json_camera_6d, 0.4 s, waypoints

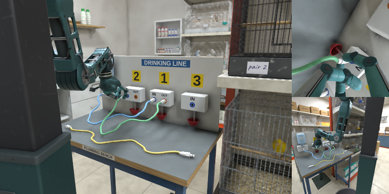R -127 3 1040, 38 56 74, 38 -82 42, 22, tips 0 30 107, 12 7 151, -12 7 151. Base. Camera 1236, -2 -97 -24
{"arm": {"position": [-0.127, 0.003, 1.040], "rotation": [-0.843, -0.117, 0.526, 0.378, -0.823, 0.423], "gripper": 0.022, "thumb": [0.000, 0.030, 0.107], "index": [0.012, 0.007, 0.151], "middle": [-0.012, 0.007, 0.151]}, "base": [0.000, 0.000, 0.000]}

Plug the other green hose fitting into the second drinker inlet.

{"arm": {"position": [-0.122, 0.001, 1.046], "rotation": [-0.842, -0.116, 0.526, 0.378, -0.823, 0.424], "gripper": 0.007, "thumb": [0.000, 0.030, 0.107], "index": [-0.009, -0.006, 0.137], "middle": [0.009, -0.006, 0.137]}, "base": [0.000, 0.000, 0.000]}
